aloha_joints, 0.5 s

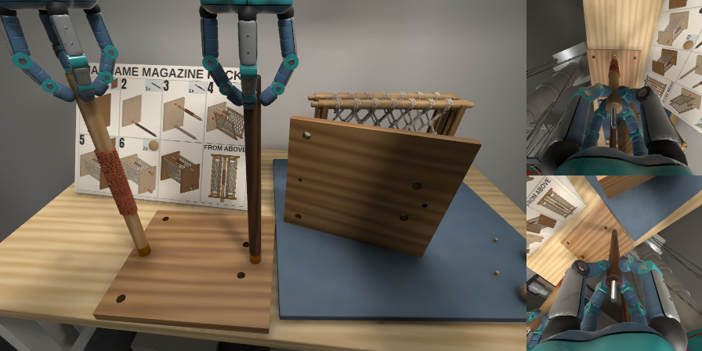R joints 100 40 -91 99 103 -74 -91, 435 -87 298, 1 1 -100, -97 22 -1, 14, tips 0 -17 123, 17 0 123, 0 10 123, -10 0 123. L joints 84 32 -67 79 -93 94 88, 507 92 300, 0 0 -100, 90 43 0, 14, tips 0 14 124, 14 0 124, 0 -14 124, -14 0 123. Torso joints 569. Base. Head -16 34. Camera 162 -24 381, 80 -23 -56, -28 -96 0
[1.458, 0.554, -1.172, 1.375, -1.617, 1.641, 1.540, 0.11, 0.000, 0.014, 0.124, 0.014, 0.000, 0.124, 0.000, -0.014, 0.124, -0.014, 0.000, 0.123, 1.742, 0.702, -1.596, 1.732, 1.796, -1.287, -1.593, 0.11, 0.000, -0.017, 0.123, 0.017, 0.000, 0.123, 0.000, 0.010, 0.123, -0.010, 0.000, 0.123, 0.569, 0.000, 0.000, 0.000, -0.281, 0.594]

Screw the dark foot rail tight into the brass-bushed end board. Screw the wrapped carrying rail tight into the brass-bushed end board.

[1.468, 0.560, -1.193, 1.382, -1.609, 1.628, 0.441, 0.00, 0.000, -0.001, 0.114, -0.008, 0.000, 0.110, 0.000, 0.008, 0.110, 0.007, 0.000, 0.110, 1.816, 0.699, -1.694, 1.735, 1.864, -1.214, -0.574, 0.00, 0.000, -0.001, 0.115, -0.003, -0.001, 0.112, 0.000, -0.009, 0.112, 0.009, -0.001, 0.111, 0.569, 0.000, 0.000, 0.000, -0.280, 0.594]
